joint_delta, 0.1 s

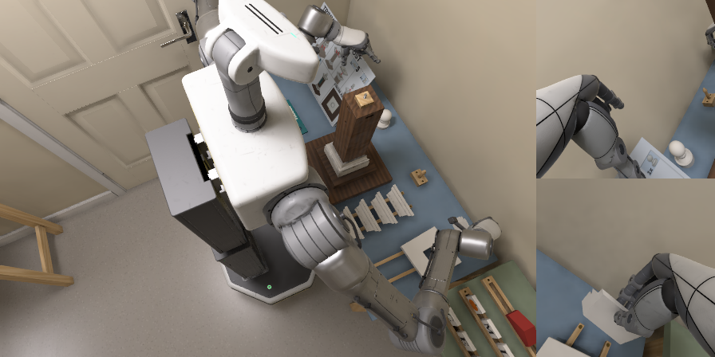R joints 22 47 -52 82 21 -32 51, 649 -348 777, 5 7 -100, 100 8 6, 3, tips 17 39 134, 24 59 135, 7 57 135, -11 55 131. L joints 9 76 -45 122 13 -16 50, 541 302 992, 31 -21 -93, -76 53 -37, 71, tips 9 10 133, 17 -108 136, 7 -47 80, -11 -44 71. Torso joints 852. Base. Camera -9 -349 1997, 8 36 -93, 92 -39 -8

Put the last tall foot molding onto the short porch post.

R377466611592351432619497t500515495i499491497m500497498r500498499 L501500500499500500500501t500500500i500495498m500500500r500500500 B500500500
